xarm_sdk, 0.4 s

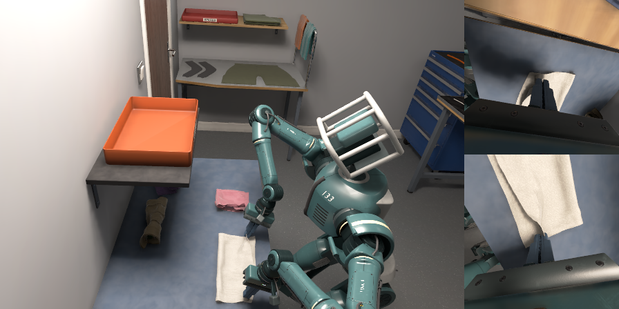R 357 -29 32, 38 13 -92, 92 -12 37, 2. L 373 235 35, 39 -8 -92, 92 -2 39, 2. Base. Camera 492 892 1028, -5 -83 -56, -100 2 6
right.set_servo_cartesian([357.0, -29.1, 32.3, 158.1, -9.3, 86.6])
right.set_gripper_position(15)
left.set_servo_cartesian([372.7, 234.5, 34.6, 157.0, 3.7, 87.2])
left.set_gripper_position(13)
base.move(0.0, 0.0, 0.0)

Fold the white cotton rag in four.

right.set_servo_cartesian([354.2, -30.2, 26.6, 157.7, -9.4, 86.7])
right.set_gripper_position(4)
left.set_servo_cartesian([369.8, 234.1, 29.1, 156.6, 3.7, 87.1])
left.set_gripper_position(0)
